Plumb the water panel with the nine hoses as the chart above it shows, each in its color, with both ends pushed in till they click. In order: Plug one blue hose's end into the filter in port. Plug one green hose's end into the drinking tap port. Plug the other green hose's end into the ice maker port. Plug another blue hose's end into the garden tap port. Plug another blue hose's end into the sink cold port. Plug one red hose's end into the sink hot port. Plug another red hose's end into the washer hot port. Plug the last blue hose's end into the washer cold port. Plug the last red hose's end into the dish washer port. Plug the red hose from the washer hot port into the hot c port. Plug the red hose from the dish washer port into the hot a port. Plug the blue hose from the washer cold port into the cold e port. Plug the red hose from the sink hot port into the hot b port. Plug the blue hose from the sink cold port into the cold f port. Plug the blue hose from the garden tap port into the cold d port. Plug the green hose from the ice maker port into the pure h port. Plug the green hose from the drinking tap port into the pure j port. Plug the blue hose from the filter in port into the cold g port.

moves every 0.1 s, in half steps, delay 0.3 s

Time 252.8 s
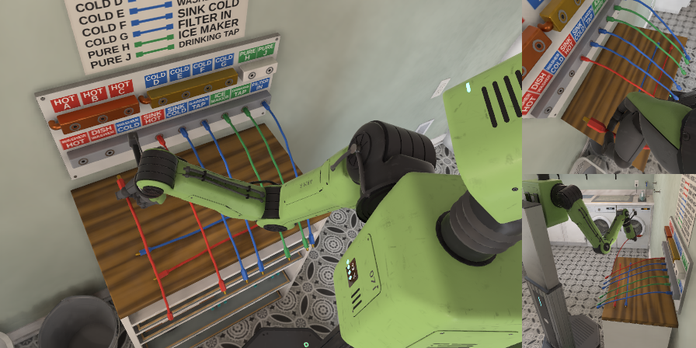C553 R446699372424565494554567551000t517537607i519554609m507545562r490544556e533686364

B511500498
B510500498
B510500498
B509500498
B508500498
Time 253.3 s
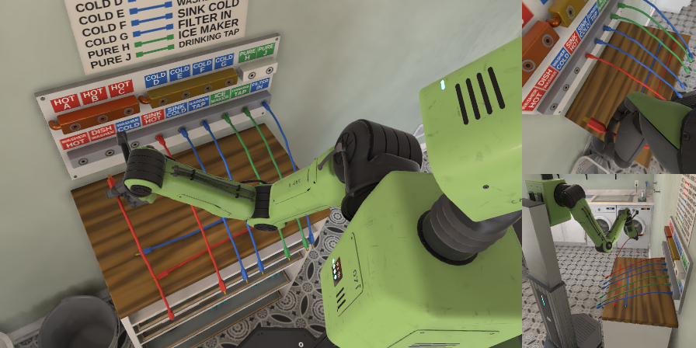C553 R441699372424565495554567551000t517537607i519554609m507545562r490543556e527686364

B507500499
B506500500
B505500500
hold
B502500501
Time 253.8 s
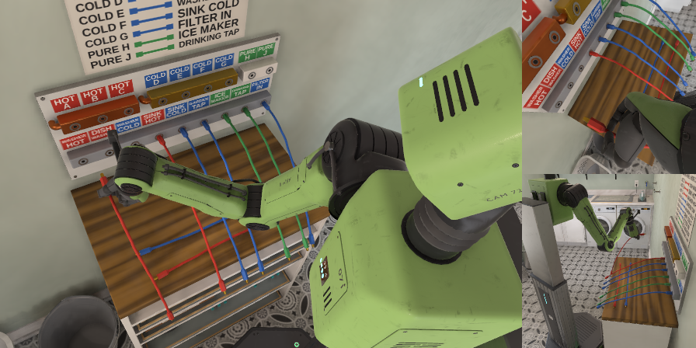C553 R437699372424565495554567551000t517537607i519554609m507545562r490543556e523686364

hold
B503500502
hold
R497500499
hold
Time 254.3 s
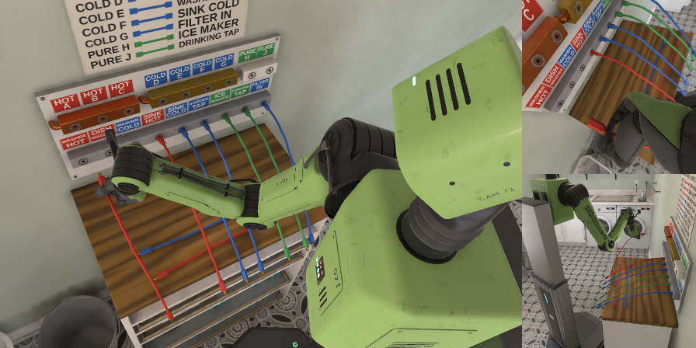C553 R436699372424565495554567551000t517537607i519554609m507545562r490543556e522686364

hold
hold
hold
hold
R478524514500500487500
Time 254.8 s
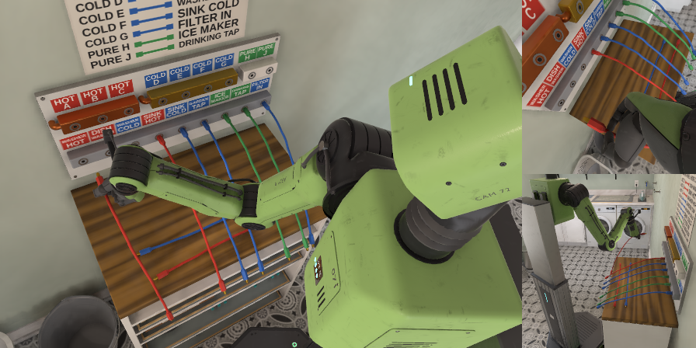C553 R436699372424565495554567551000t517537607i519554609m507545562r490543556e521686364

R458548530501498474500
R448560540499496468500t502515491i503486490
R452560543499496468500t503517489i504483488
R459552545498498471500t503520487i504481486
R464544547498498475500t503522485i505480484
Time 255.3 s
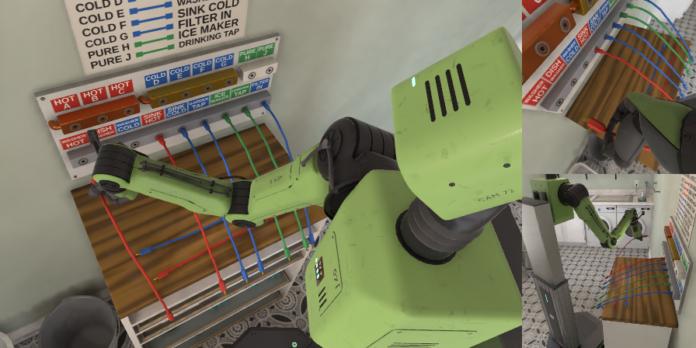C553 R429708377435576494563558551000t517537607i519554609m507545562r490543556e512681364

R469536549498498484500t503524483i505478482
R474526552500498489500t504526481i506476480
R482516549
R486506537
R494502519
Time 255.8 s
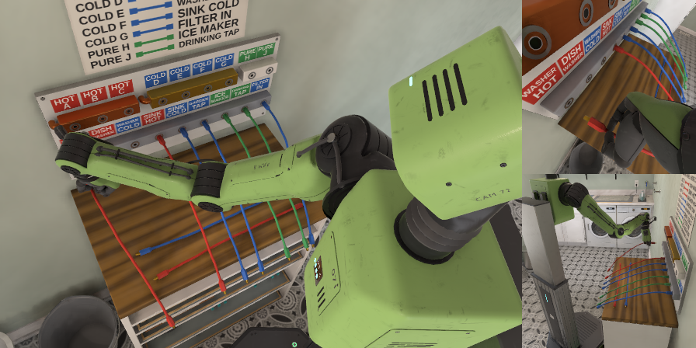C553 R419720390451587491572546552000t517538607i519554609m507545562r490543556e497669366

Rt503522484i505479483
Rt503518488i504482487m500500498r500501499
Rt502514492i503486491
Rt502513492i503487491m500500499
Rm500500501
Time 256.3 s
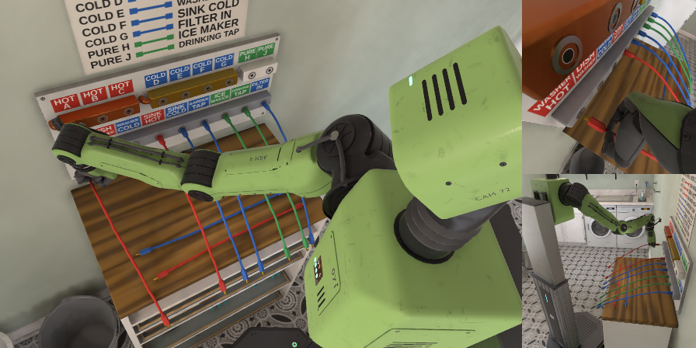C553 R418721395452587491572545552000t517538607i519554609m507545562r490543555e494666368

Rr500500501
R501498502
Rm500500501r500499501
R500500500
hold
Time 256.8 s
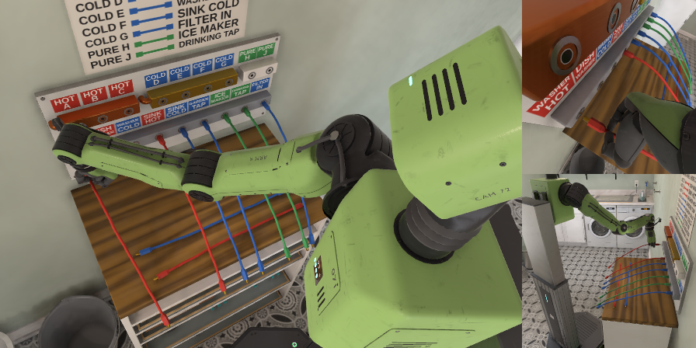C553 R418721395452587491572545552000t517537607i519554609m507545562r490544555e494666368

hold
hold
hold
hold
hold
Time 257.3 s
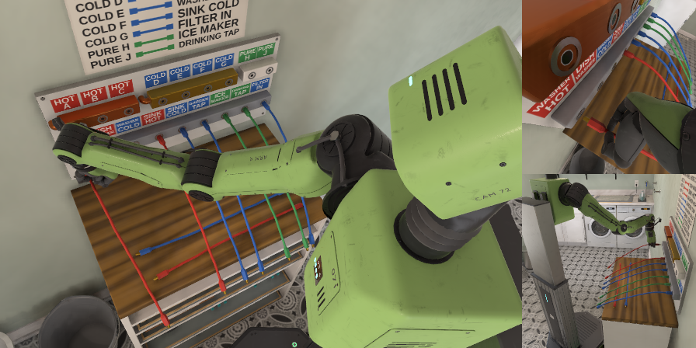C553 R418721395452587491572545552000t517537607i519554609m507545562r490543556e494666368

hold
R503498501
R505496502
R504496505500500500500
R499498504
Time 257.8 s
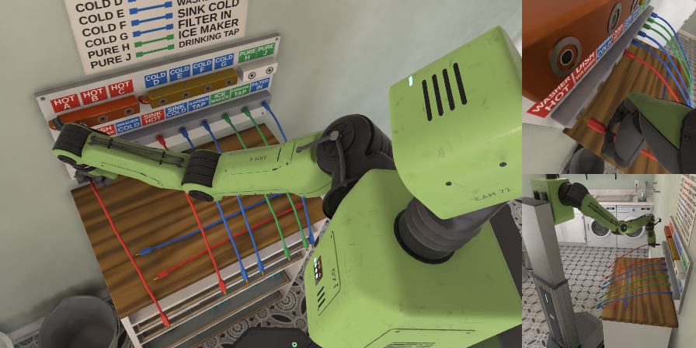C553 R418721395452587491572545552000t517537607i519554609m507545562r490543556e494666368

R496500506
R496500506
R496498506
R496500506
R495500508
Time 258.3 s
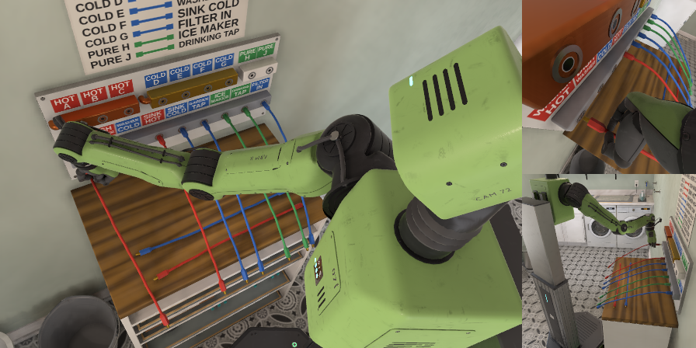C553 R418720397452587492572545553000t517537607i519554609m507545562r490543556e494666369

R493498511
R493496511
R493498511t502515491i503486490
R495500510t503517489i504483488
Rt503520487i504481486
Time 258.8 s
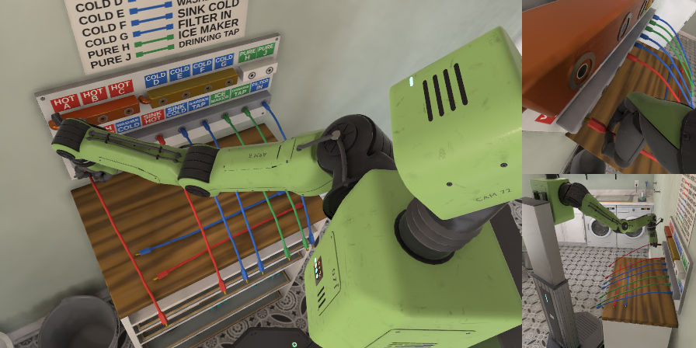C553 R417720398452587492572545553000t517537607i519554609m507545562r490543556e492663369

Rt503522485i505479484
R496498508500502500500t504524483i506478482
R496498508t504526480i506476479
hold
R496502506i506476480
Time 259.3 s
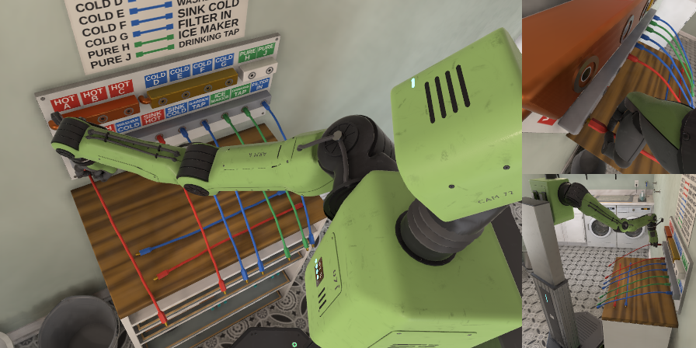C553 R416720399452587492572545552000t517538607i519553609m507545562r490543556e492663370

R494504506
R490502514
R486500520
R485496523501500502500
R482492528
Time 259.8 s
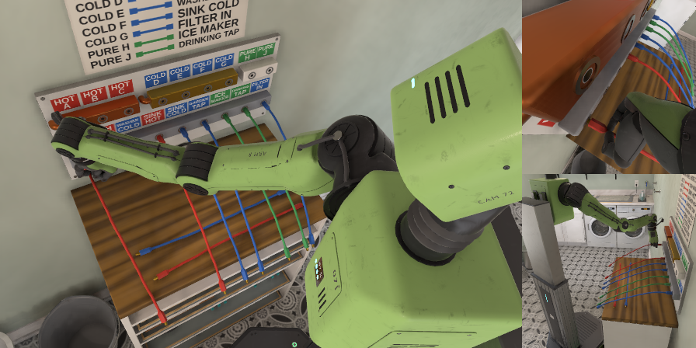C553 R416721400452587492573545552000t517538607i519554609m507545562r490543556e491662370

R481492530
R484494527
R486496526
R486500526i506475479
hold
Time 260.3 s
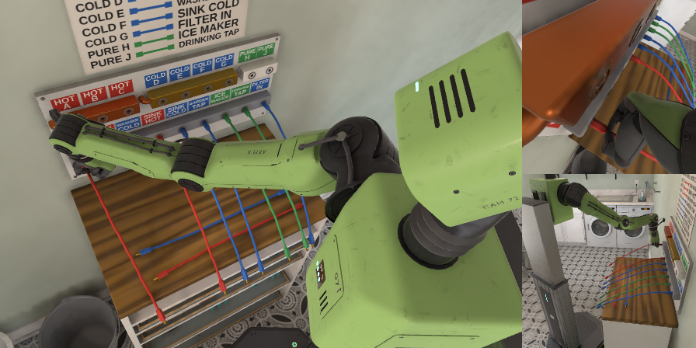C553 R415720401452587491572545552000t517538607i519554609m507545562r490543556e489659370

R486500526499502503500
hold
hold
R495500510501500502500
R503502497i506476480
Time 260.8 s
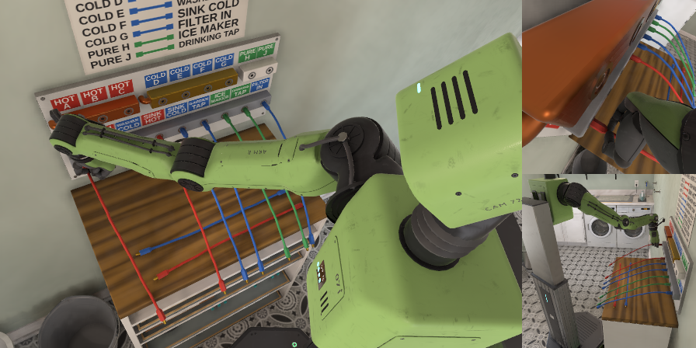C553 R415720401452587491573545552000t517538607i519554609m507545562r490543556e488659370

R504502494499500498500t503519487i504483486m500500502r500499502
R502500495t501504495i501498495m500498506r500499505
Rt500493500i499509498m500497508r500497507
R499500498500500500500t500491501i499511499m500499508r500498507
Rt500491501i498510500r500499505
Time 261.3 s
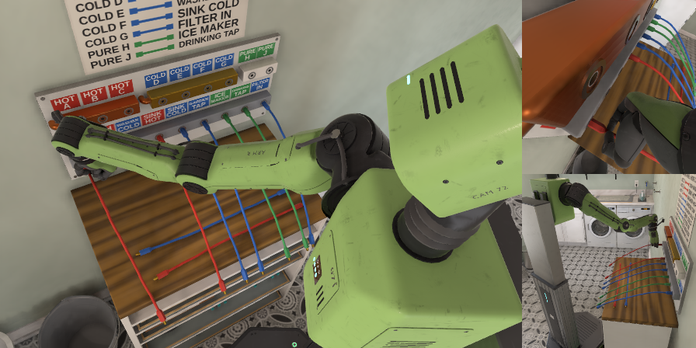C553 R416721400452587492573545552000t517538607i519554609m507545565r490542558e491662370

R500500500t500496500i499504501m500501503r500500503
Rt500500499m500500502
R499498498i500499500
R504488499i500499500
R511478500502500499500
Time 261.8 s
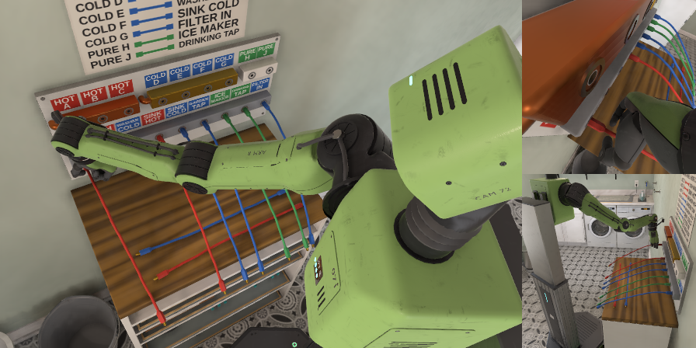C553 R416721400452587492572545552010t517529607i517565608m507543573r490540566e491662370

R518470504504500499500
R523464505504500499500
R523462505503500497500
R520466503503500497500
R511478502
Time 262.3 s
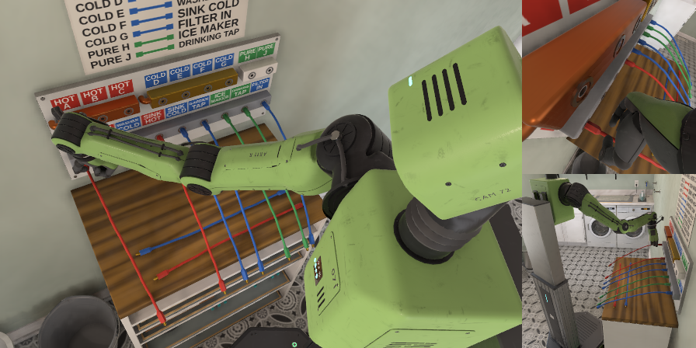C553 R419714400452588494573543553009t517530606i518565608m507543574r490540566e494665371

hold
R500500500500500500500
hold
hold
hold
hold
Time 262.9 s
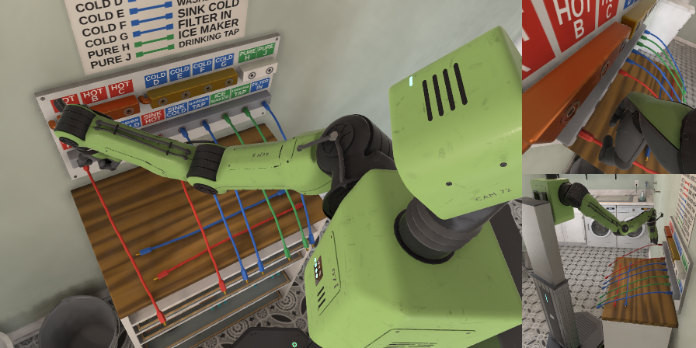C553 R422710401454588495573541554009t517530606i518565608m507543574r490540566e496666373

hold
R499498498
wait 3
B499500504
B498500519
R499500498 B496500538
B494500552
R500500494 B493500557
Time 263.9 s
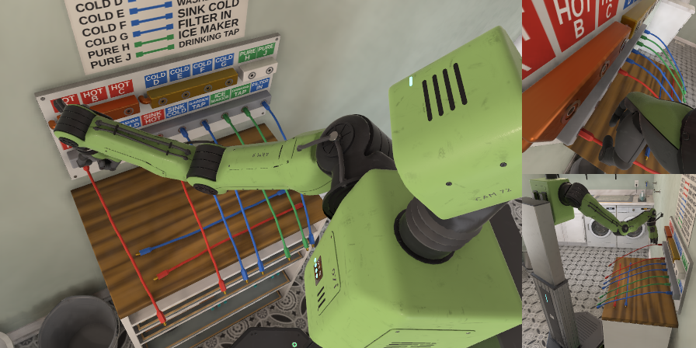C553 R421710400454588495573541554009t517530606i518565608m507543574r490540566e495666371

B494500552
B495500538
R501500504 B497500518
R499500504 B491500504
R499500504 B478500498
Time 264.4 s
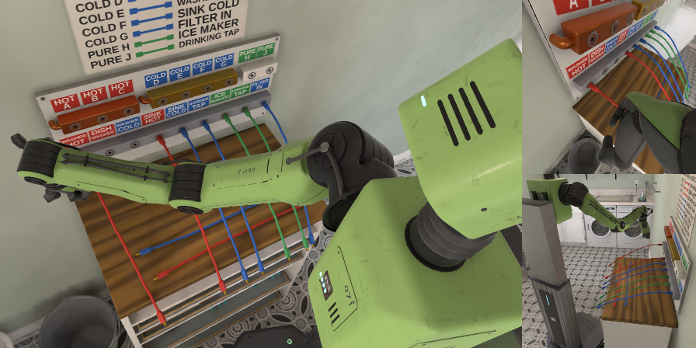C553 R408710370455588487562542567009t517530606i518565608m507543574r490540566e487666357

B466500499
B464500501
B474500501
B489500498
B497500485
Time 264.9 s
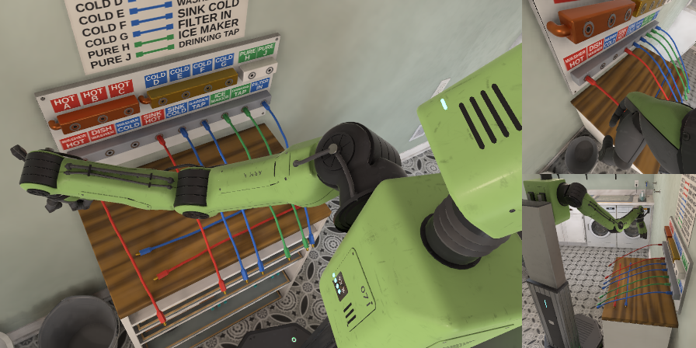C553 R417710371456589486561541568009t517530606i518565608m507543574r490540566e498666359

B498500465
R498504505 B495500449
B494500442
B493500444
B495500455
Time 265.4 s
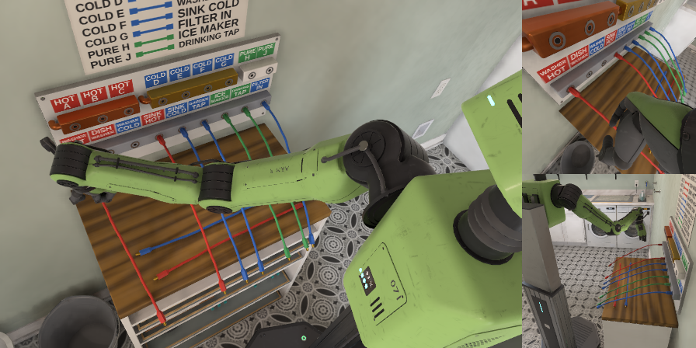C553 R426711382455589489565541564009t517530606i518565608m507543574r490540566e507666367

B497500475
R491502493
hold
hold
hold
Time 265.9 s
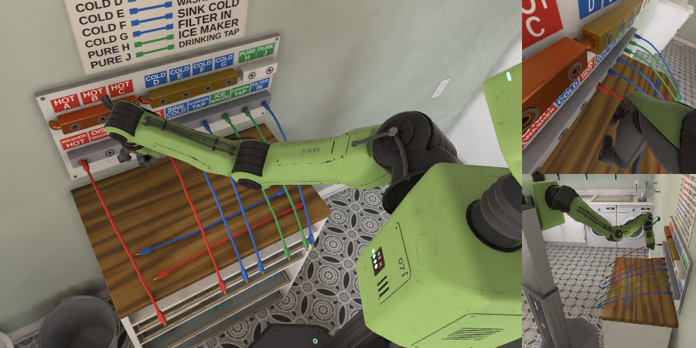C553 R444710407453588496574541553009t517530606i518565608m507543574r490540566e518666377

hold
hold
hold
R502502476501482502500
R507506455501462504500
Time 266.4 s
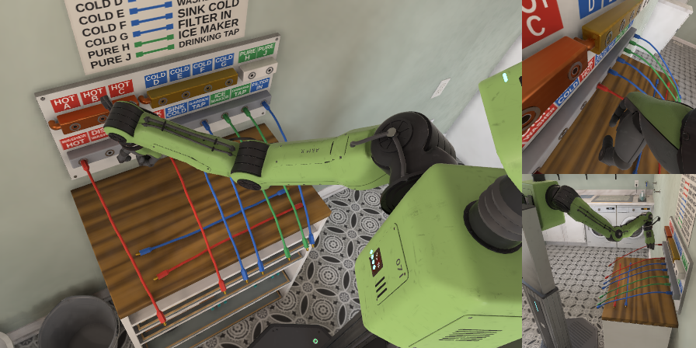C553 R444710406453588496574541553009t517530606i518565608m507543574r490540566e518666377

R509524454503446503500
R505542462505438502500
R507554466508436504500
R509556465510436505500
R511552464510438505500
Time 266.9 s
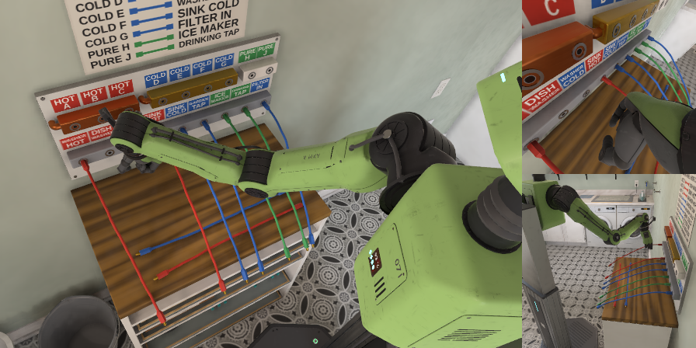C553 R445713398455588484554541573009t517530606i518565608m507543574r490540566e526674375

R514548463512438504500
R518548462515438505500
R520546461515438507500
R523544462517440507500
R524544460518440508500
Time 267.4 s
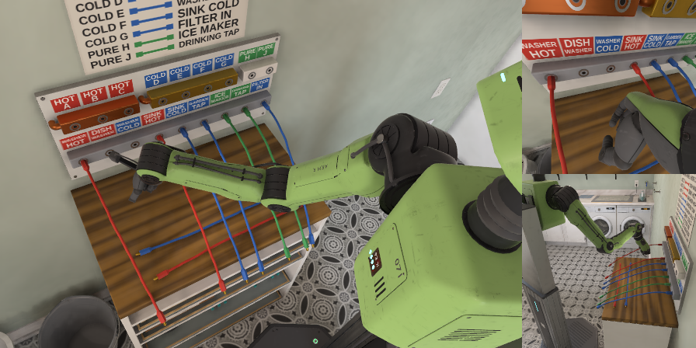C553 R449727388467589469502534594009t517530606i518565608m507543574r490540566e540683373

R527542458520440510500
R531540457522440509500
R533544456523442511500
R532552459522446513500
R525562470516462509500
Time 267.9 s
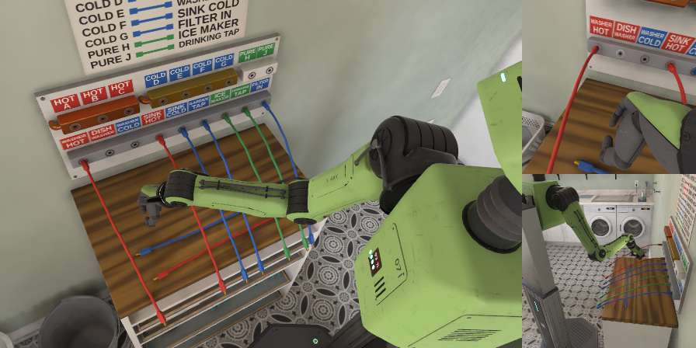C553 R456739378478593469448516584009t517530606i518565608m507543574r490540566e555689369

R517562483508478505500
R507540491503490503500
R501516497
hold
hold
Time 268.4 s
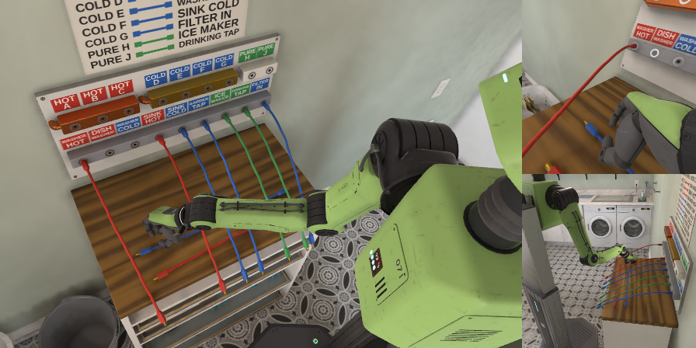C553 R462753371481595476421500561009t517530606i518565608m507543574r490540566e564691365

R492510496i500499500
R487524492500498500500
R489530493
R497526497
R500520500500500500500
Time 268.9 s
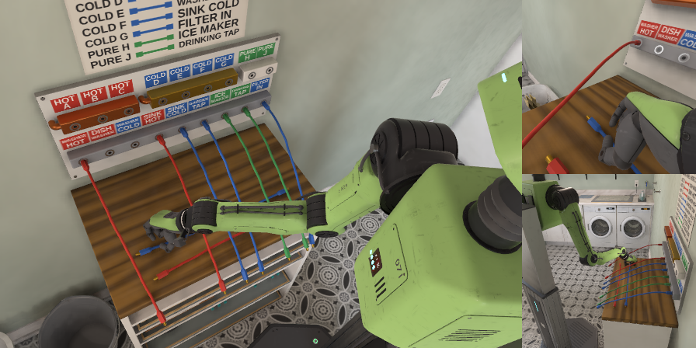C553 R461756370481595476420499560009t517530606i518564608m507543574r490540566e561691364

R501514502
hold
hold
Rt500504500i501496500
Ri501495500
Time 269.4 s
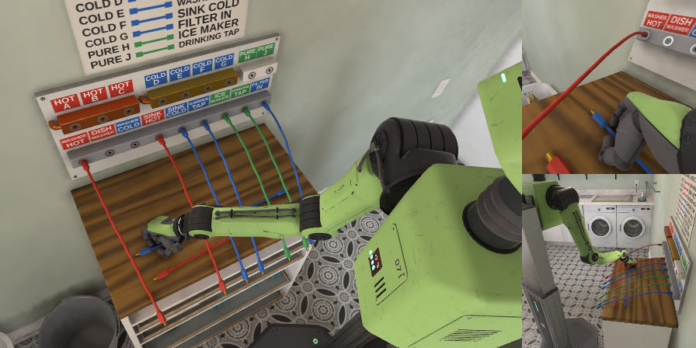C553 R460761369481595475420500560009t518530606i518564608m507543574r490540566e559691363

hold
R502504499t499503500i500495500
Ri500495500
hold
Rt500503501i501495500
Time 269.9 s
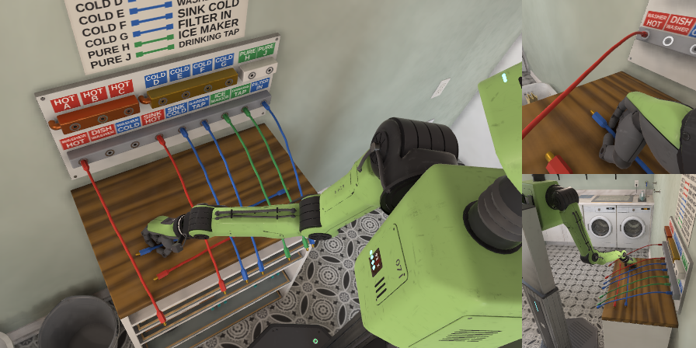C553 R460761369481595475420500560003t518533606i519559608m507543574r490540566e559691363

hold
Rt501504500i501495499
Rt501499500i501494499
Rt501504497i501494496
Rt502515492i503486490m500500497r500500498
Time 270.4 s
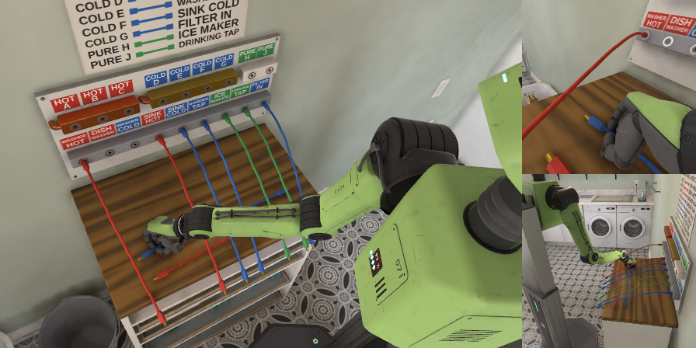C553 R460761369481595475420499560000t517535607i519555609m507543574r490540566e559691363

Rt504524485i505479483r500500497
Rt504525484i505478482m500500497
Rm500500497r500500497
R503496501m500500497r500500497
R503488501m500500497
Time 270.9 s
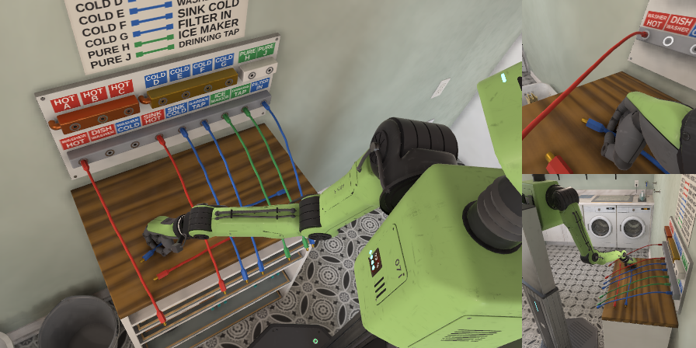C553 R460761369481595475420499560000t517536605i519553607m507543571r490540564e559691363

R500474500t504523485i505479483m500500497r500500497
R499466498t503519488i504482487m500500497
R499458498t502515491i503485490m500500497r500501497
R500458500502500499500t502512494i502488493m500500497r500501497
R500474500
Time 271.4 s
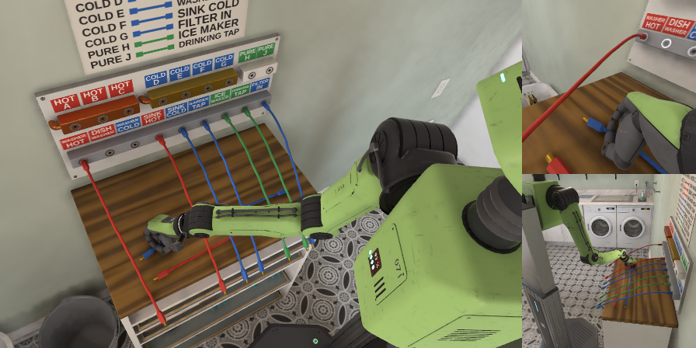C553 R460757369481595476420499560000t517537606i519553608m507543567r490540559e561691364

R499492498500500500500t502513493i502487492m500501498r500501499
Rr500502499
Rm500501499
R502500499497504499500
R506498504487520488500
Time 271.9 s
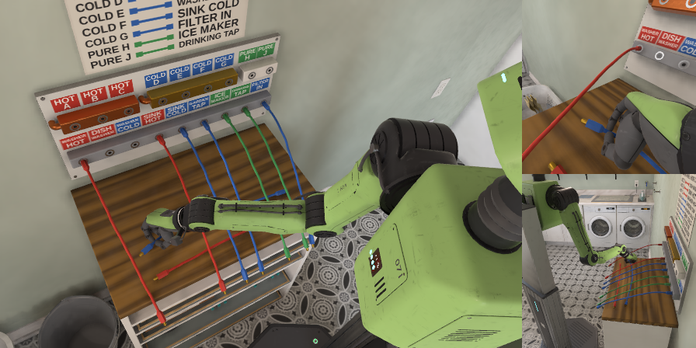C553 R460751369481595476420499560000t517536606i520553609m507544563r490542556e562691365

R512496509479540478500
R514490510475550473500t502515492i502486490
R517480511478552474500
R516450514482550485500t503517490i503484488
R514422514489546498500t503519488i503482486
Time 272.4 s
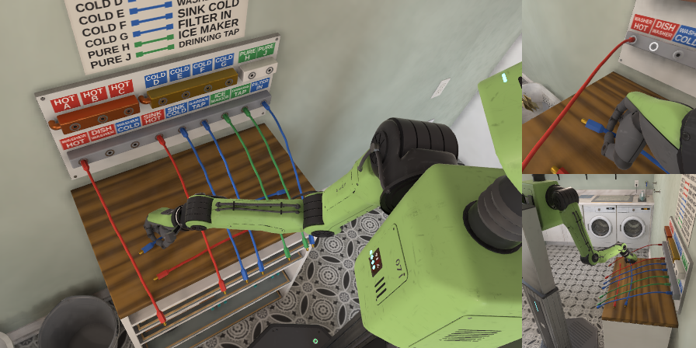C553 R462750370486594469434514574000t517536606i520553609m507545562r490543555e559691365

R509396512495528515500t503521486i504480484
R502382506503508526500t504523484i505478482
R499376498507496531500t505525482i506477480
R498376490508490533500
R494376489507490531500i506477480
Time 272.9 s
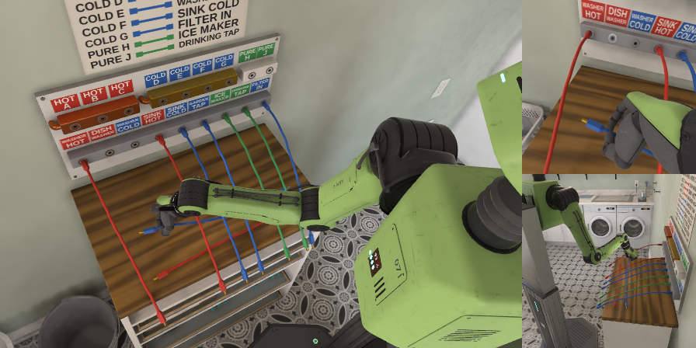C553 R465731373475590465465525590000t517537606i519553608m507545562r490543555e562690371

R486378497508496527500
R469384507502506518500t505525482
R450390516498514511500
R447400517495516508500
R452408515494516506500
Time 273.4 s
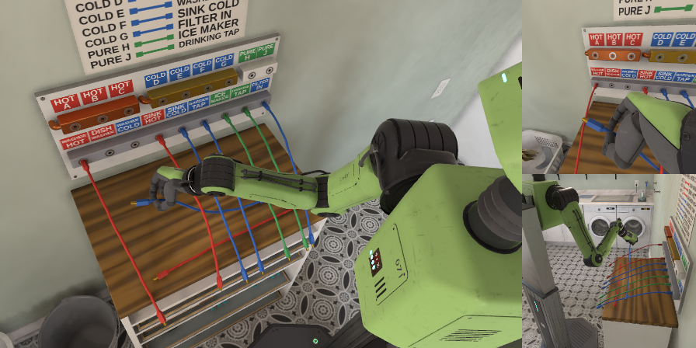C553 R462698373453582469456508589000t517537606i519552608m507545562r490543555e561687378

R464422513494514506500
R476436509496512506500t504522486i505479484m500501500
R484448508495508504500t503518489i504483487m500501499r500501499
R485454505495508504500t502514493i503486491
R486460503494508502500t503513493i503487491
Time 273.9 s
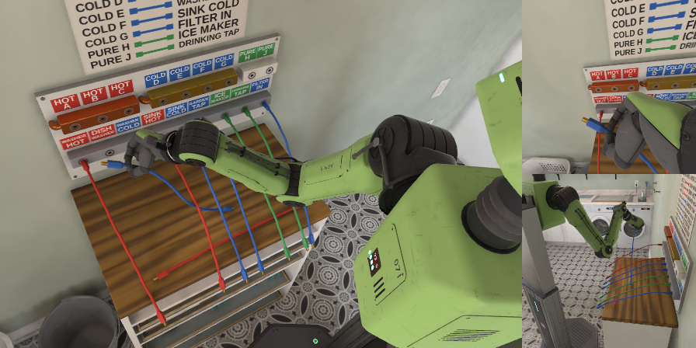C553 R450673377443577472468510594000t517537606i519553608m507545562r490543555e541681379

R485460501496506501500r500500501
R487458500496506501500m500500501
R489456500494506502500t502514493
R489446493491506503500
R489438481489506504500r500499500
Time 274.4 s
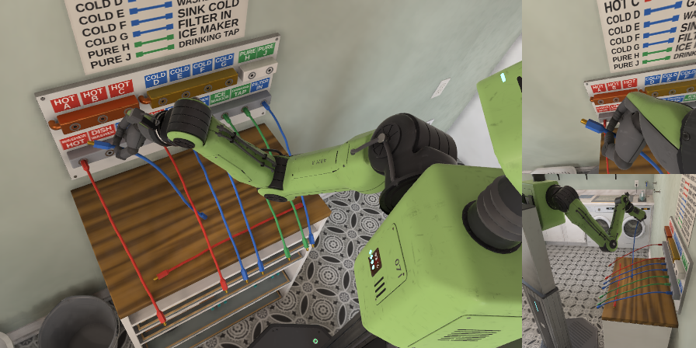C553 R445661378439574473474513596000t517536607i519553609m507546561r490544555e531676378

R492442448483498506500
R499456420481490507500
R503474437
R501490474496496501500
Rt503516491i504485489
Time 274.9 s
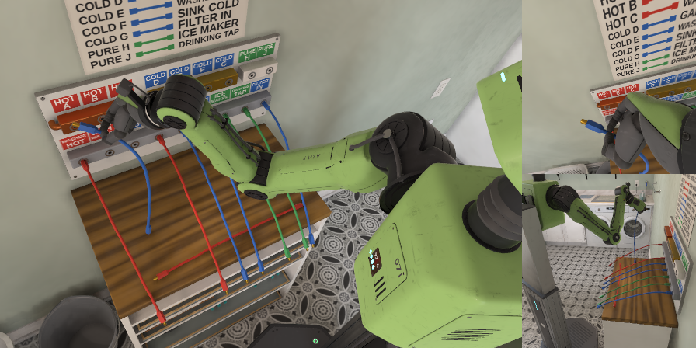C553 R443647370435568466475523594000t517536607i519553609m507546562r490543555e519671370

Rt503519489i504482487
Rt504521487i505481485
Rt504523484i505479482
R501500496500500500500t505525482i506477480
Rt505526481i506476479
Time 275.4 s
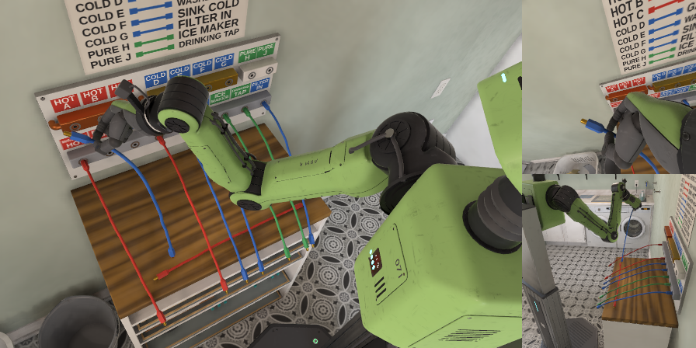C553 R443645365435566462472526592000t517537607i519553609m507546562r490543555e518671367

hold
hold
R512498451491490505500
R525496399484480510500
R540498379479478512500
